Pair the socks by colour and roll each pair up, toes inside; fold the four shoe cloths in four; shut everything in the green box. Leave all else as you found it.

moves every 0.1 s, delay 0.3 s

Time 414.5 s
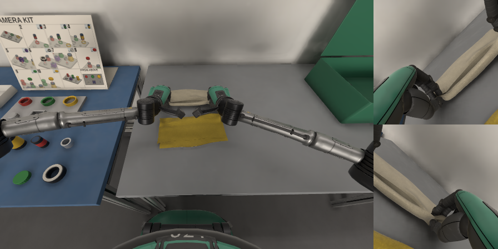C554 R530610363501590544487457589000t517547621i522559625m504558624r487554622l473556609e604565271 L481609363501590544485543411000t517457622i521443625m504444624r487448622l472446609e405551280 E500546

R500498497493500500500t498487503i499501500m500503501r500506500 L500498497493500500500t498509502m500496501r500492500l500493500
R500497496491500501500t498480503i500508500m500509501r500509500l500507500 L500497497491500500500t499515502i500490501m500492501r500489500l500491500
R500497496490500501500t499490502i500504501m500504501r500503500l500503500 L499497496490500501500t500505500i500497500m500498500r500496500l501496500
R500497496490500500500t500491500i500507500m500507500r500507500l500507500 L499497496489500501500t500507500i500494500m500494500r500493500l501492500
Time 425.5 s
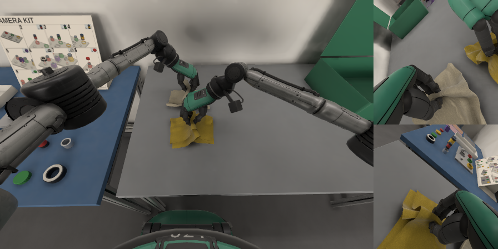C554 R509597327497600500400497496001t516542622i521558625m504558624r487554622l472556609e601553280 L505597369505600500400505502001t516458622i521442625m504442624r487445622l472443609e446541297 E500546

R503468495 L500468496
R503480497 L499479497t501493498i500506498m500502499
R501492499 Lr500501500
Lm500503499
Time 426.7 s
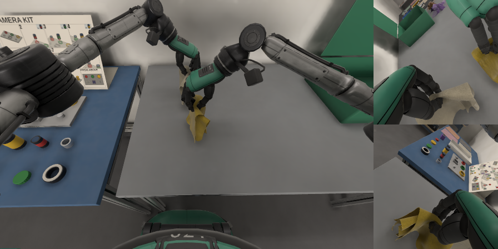C554 R511578325497600500400497496001t516542622i521558625m504558624r487554622l472556609e603548281 L505578367505600500400505503000t516458622i521443625m504443624r487446622l472445609e441535298 E500546

hold
hold
hold
hold
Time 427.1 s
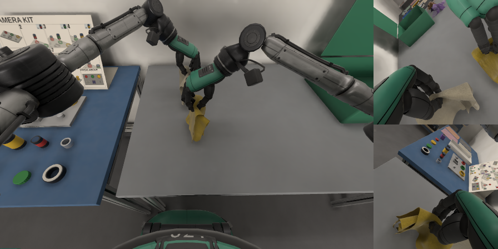C554 R511578325497600500400497496001t516542622i521558625m504558624r487554622l472556609e603548281 L505578367505600500400505503000t516458622i521443625m504443624r487446622l472445609e441535298 E500546

hold
hold
hold
hold
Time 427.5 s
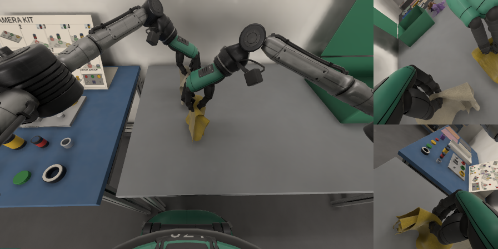C554 R511578325497600500400497496001t516542622i521558625m504558624r487554622l472556609e603548281 L505578367505600500400505503000t516458622i521443625m504443624r487446622l472445609e441535298 E500546

hold
hold
hold
hold
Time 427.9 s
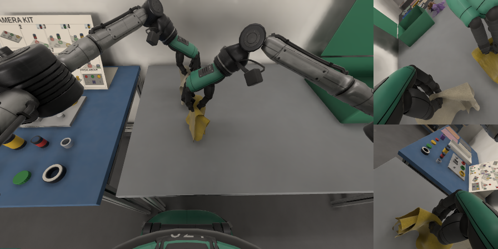C554 R511578325497600500400497496001t516542622i521558625m504558624r487554622l472556609e603548281 L505578367505600500400505503000t516458622i521443625m504443624r487446622l472445609e441535298 E500546

hold
hold
hold
hold
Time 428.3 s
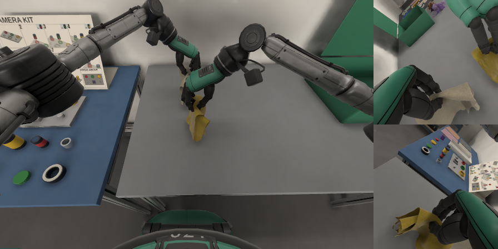C554 R511578325497600500400497496001t516542622i521558625m504558624r487554622l472556609e603548281 L505578367505600500400505503000t516458622i521443625m504443624r487446622l472445609e441535298 E500546

hold
R506499500500503500500
R511498500500507500500
R515497500500509500500e514494489
R517496500500510500500e515492488 L500499500500499500500
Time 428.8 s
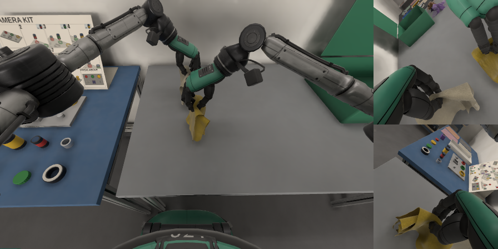C554 R511578325497600500400497496001t516542622i521558625m504558624r487554622l472556609e603548281 L505578367505600500400505503000t516458622i521443625m504443624r487446622l472445609e441535298 E500546

R518495500500511500500 L499496499500496500500
R519495500499512499500 L497494498500492500500
R520494501499513499500 L495491498500490500500
R521493501500514500500t501507498 L494490497500489500500
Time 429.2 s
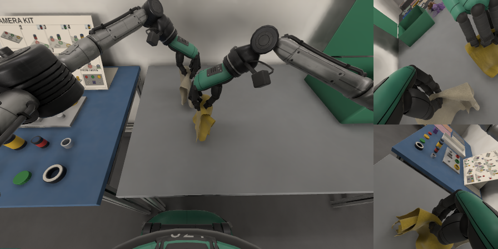C554 R517578326497600501400497509001t516542622i521558625m504558624r487554622l472556609e608546277 L505579367505600500400505502000t516458622i521443625m504443624r487446622l472445609e441535298 E500546

R522492501500515500500 L494489496500487500500
R523490501500515499500 L494487495500486500500e476492495
R523489501500516499500r500499500l500499500 L494487494500485500500i499506498e476489494
R524488501500516499500i499493498 L494487494499484500500
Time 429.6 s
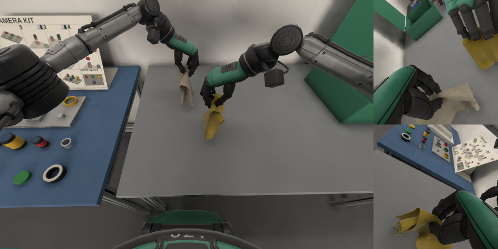C554 R525575326497600500404497528001t516542622i521558625m504558624r487554622l472556609e615544270 L503575367505600500401505488000t516458622i521443625m504443624r487446622l472445609e433535297 E500546

R524487502499516500500 L495485493499484500500
R523487502499516500500 L495485492500483500500
R523486502500517499500m500497499 L496485491500482500500
R522485502500517499500 L496485490500482500500
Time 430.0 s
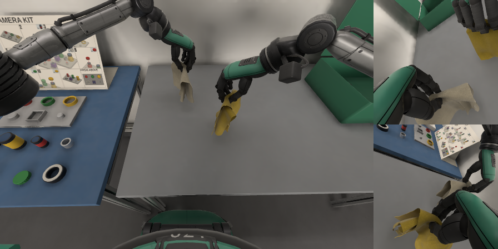C554 R536571327498600501413498550001t515542622i521558625m504558624r487553622l472555609e621539262 L501570364504600501406504467000t515458622i521443625m504443624r487446622l472445609e423531294 E500546

R521484502500516499500 L497485489499482500500
R521483503500516499500 L497485488499481500500
R521484503499516500500 L498485488499481500500e492482494
R519484503499515500500 L499485487499481500500
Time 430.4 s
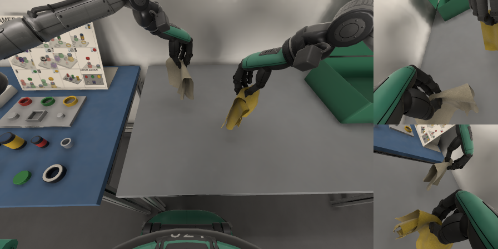C554 R546565328498600501428498570001t515542622i521557625m504558625r487553622l472555609e625536256 L499564361503600501418503443000t515458622i521443625m504443624r487446622l472445609e416526291 E500546

R518483503500515499500 L500486487499481501500
R517484502500514499500 L500487487500481501500
R516485502500513499500t502508497 L501488487500482500500
R514485502500513499500 L501489486499483500500
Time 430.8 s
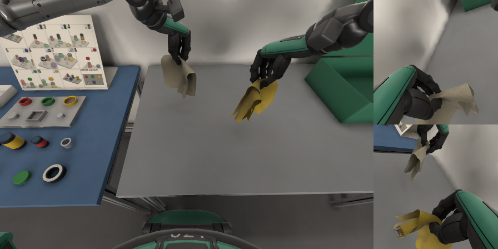C554 R555557329499600500449499586001t515542622i521557625m504558625r487553622l472555609e628532251 L498557355502600501440502420000t515458622i521443625m504443624r487446622l472445609e412517288 E500546

R513486503500512500500 L502489487499483501500
R511487503500511500500 L502490487499484501500e506486500
R511489502500509499500 L503491488499485500500e506485500
R509490501500508499500 L503491488500486500500e508489501
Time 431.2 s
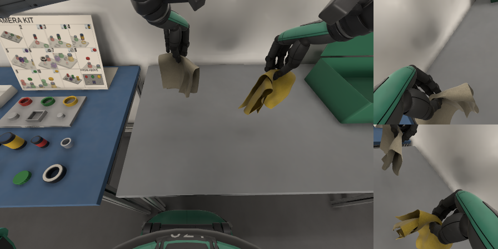C554 R561551330500600500465499594000t515542622i521557625m504558625r487553622l472555609e628531250 L498552350502600501460502408000t515458622i521443625m504443625r487446622l472445609e412514287 E500546

R505494500 L502492489500487501500e510490502
R501497500 L502493490500488501500
L503494491499489500500
L502495492499491500500
